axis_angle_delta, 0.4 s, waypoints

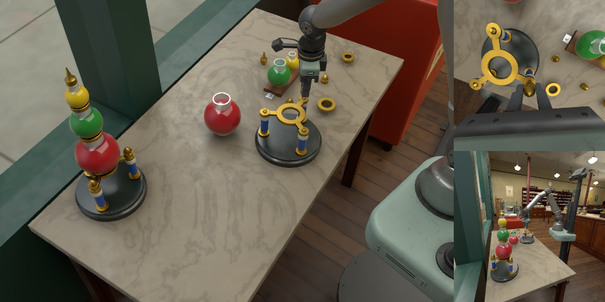R 499 8 158, 0 0 -100, 70 -71 0, 24. Base. Camera -106 814 1085, 49 -41 -77, -67 -74 -3

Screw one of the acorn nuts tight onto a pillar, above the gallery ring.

position: 0.0 0.0 -0.7; gripper: 0.0
base: 0.0 0.0 0.0
